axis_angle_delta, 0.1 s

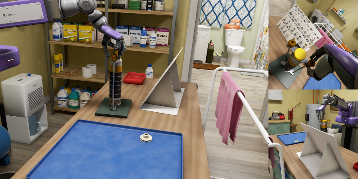R 628 162 285, -2 0 -100, 96 28 -2, 33, tips 15 24 122, 24 72 123, 6 72 123, -8 29 68, -18 31 59. Base. Camera 908 -838 503, -17 92 -34, 98 19 5

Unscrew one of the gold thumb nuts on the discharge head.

position: 0.1 0.1 0.1; rotation: -0.02 -0.03 -1.00 28.5; gripper: 3.3; thumb: 0.0 -0.1 0.0; index: 0.0 0.1 0.0; middle: 0.0 -0.1 0.0; ring: 0.0 0.0 0.5; little: 0.0 0.0 0.7
base: 0.0 0.0 0.0
